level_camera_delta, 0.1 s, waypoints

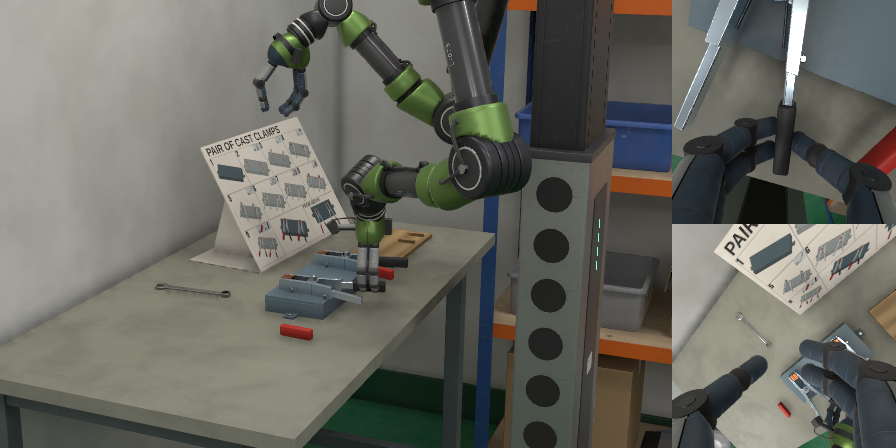R -125 381 2192, -26 97 1, 87 23 44, 27, tips 0 -23 146, 12 22 146, -12 21 146. L 67 696 1980, 0 100 -1, 15 1 99, 7, tips 0 12 144, 12 -12 146, -12 -12 146. Base. Camera 1549, 0 28 96, 100 0 0

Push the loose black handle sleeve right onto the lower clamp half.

R500500500500500500499t500500500i500500500m500499500 L486500502500500499493t500468480i500528485m500526486 B500500500
